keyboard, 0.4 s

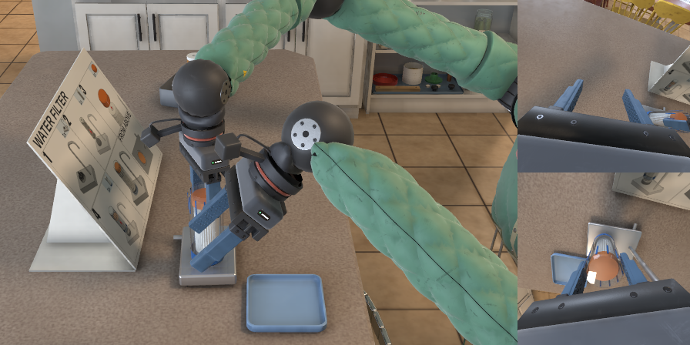R -86 633 954, 0 100 0, -42 0 91, 58. L -72 534 709, -70 71 -8, -11 0 99, 72. Camera 781, 0 52 86, 100 -1 0

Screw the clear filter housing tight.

R> e48 x10
